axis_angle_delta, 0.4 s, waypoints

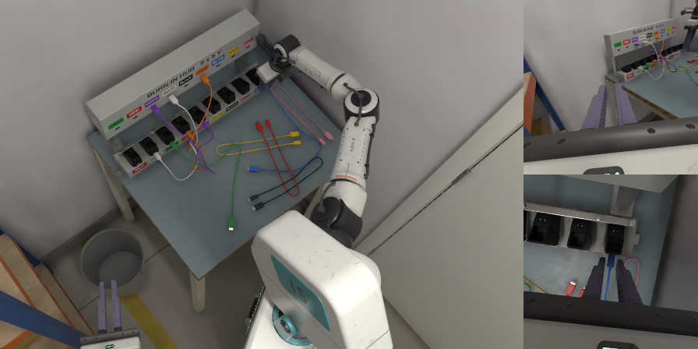R 359 -737 849, 18 -10 -98, -49 -87 0, 21. L 496 43 966, 51 -84 -17, -86 -51 -3, 16. Base. Camera 185 185 2254, 5 -40 -91, -93 -35 10

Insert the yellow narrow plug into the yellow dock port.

right position: -0.2 0.1 0.4; rotation: 0.54 0.84 0.03 0.2; gripper: 2.0
left position: 0.0 0.0 0.0
